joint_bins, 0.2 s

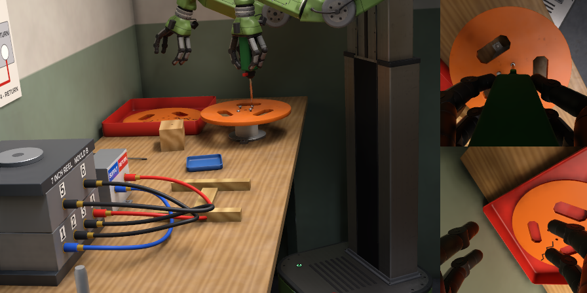R joints 35 -28 69 73 145 108 -10, 459 -460 214, 35 -24 -91, -44 81 -38, 76, tips 18 -46 146, 18 46 146, -18 45 147, -18 -46 147. L joints -43 -38 87 65 64 -152 42, 327 -36 227, -1 0 -100, -42 91 1, 35, tips 20 24 146, 18 -26 146, -18 -24 146, -18 23 146. Torso joints 816. Base. Camera 1111 1886 617, -31 -90 -30, -93 35 -7

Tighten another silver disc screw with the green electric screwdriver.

128 129 128 127 128 128 128 153 128 128 128 128 128 128 128 128 128 128 128 128 128 132 119 131 123 134 123 41 128 128 128 128 128 128 128 128 128 128 128 128 128 128 128 128
